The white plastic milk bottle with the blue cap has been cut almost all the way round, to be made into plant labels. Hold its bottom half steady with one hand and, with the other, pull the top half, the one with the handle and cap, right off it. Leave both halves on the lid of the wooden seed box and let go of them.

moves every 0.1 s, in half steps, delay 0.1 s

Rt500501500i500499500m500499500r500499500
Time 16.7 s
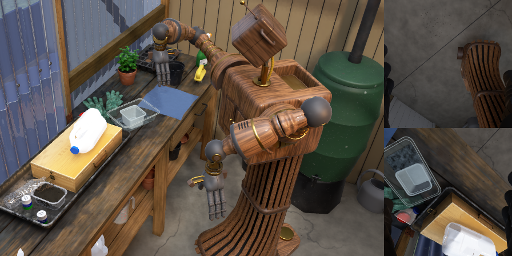C537 R481781726500600500538500407126t500425645i523574647m500574647r477574647e525756791 L538795536500600500462500592126t500576645i523426647m500426647r477426647e613695542

R495498495496498501500t500509500i500491500m500491500r500491500e504490501
R485496487489494505500t500512500i500488500m500488500r500488500e500496500
R465490476480488509500t500511499i500489499m500489499r500489499e498510500
R446482464469484516500t500508499i500490499m500490499r500490499e491520496
R427470452459478524500t500507500i500489500m500489500r500489500e500498500
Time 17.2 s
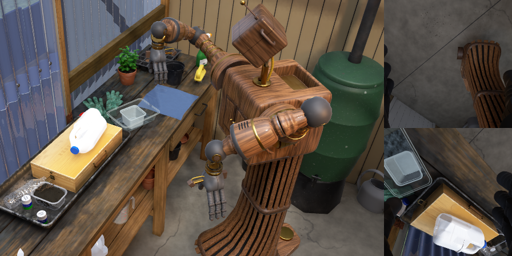C537 R473779721494599484546489412103t500438645i523559647m500559647r477559647e525757791 L538795536500600500462500592126t500576645i523426647m500426647r477426647e613695542

R408460444453470536500t500506500i500495500m500495500r500495500e507488502
R406458434451466545500t500507500i500495500m500495500r500495500e498498499
R413462422450464549500t500504500i500499500m500499500r500499500e493510498
R423468422455466550500t500508501i500492500m500492500r500492500e493506498
R439474428462470548500t500501499i500499500m500499500r500499500e493512498 L500498500
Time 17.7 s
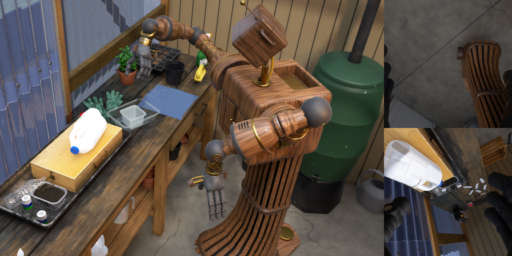C537 R450769701471574439577480440087t500445646i523551647m500551647r477551647e525757791 L538795536500600500462500592126t500576645i523426647m500426647r477426647e613695542

R451476434464474548500t500505500i500496500m500496500r500496500e479546491
R458474438464478548500t500501499i500502500m500502500r500502500e479558489
R461474442467482549500e475580481
R464470445465484552500e471596474
R466460446459486553500e473600465
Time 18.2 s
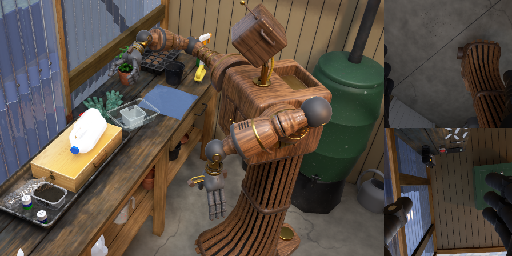C537 R438761684462533414592504461084t500448645i523550647m500550647r477550647e519775787 L538795536500600500462500592126t500576645i523426647m500426647r477426647e613695542

R466456453455492552500
R469452458453496551500
R473450463454500548500
R475452465453506544500
R475454465452508540500
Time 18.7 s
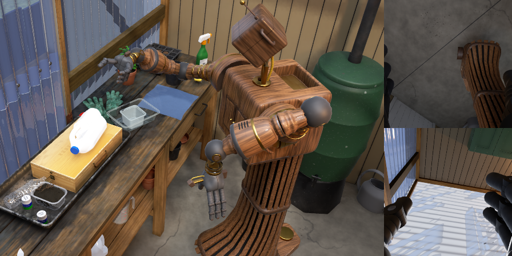C537 R429746673461475411585528455084t500448645i523550647m500550647r477550647e511806767 L538795536500600500462500592126t500576645i523426647m500426647r477426647e613695542

R478454462453510534500
R481454457454514530500
R482458453456518523500
R484460450459522518500
R486460450462526511500
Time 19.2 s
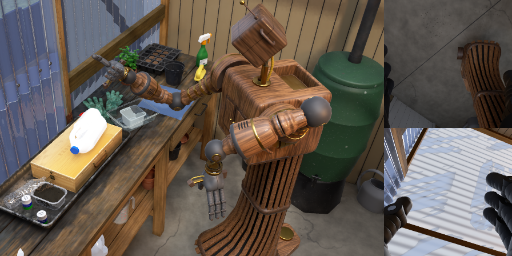C537 R423733661462431438569524432084t500448645i523550647m500550647r477550647e505827728 L538795536500600500462500592126t500576645i523426647m500426647r477426647e613695542

R487464454466528506500
R488472460475530498500
R488478466482530492500
R490484474487526491500
R493494487494520491500
